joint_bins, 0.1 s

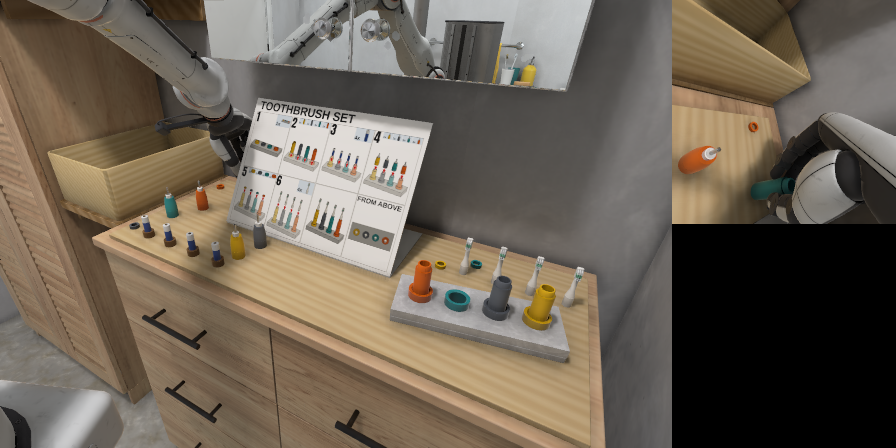R joints 5 35 87 -2 20 -38, 810 -63 77, 10 -30 -95, 94 33 0, 18, tips 22 45 177, 34 83 178, 9 86 178, -14 57 85, -30 57 77. Torso joints 520. Camera -77 -392 455, 87 9 -49, 11 -99 2

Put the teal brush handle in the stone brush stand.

128 128 128 128 128 128 6 128 129 128 128 128 128 128 128 128 127 128 127 128 129 127 128
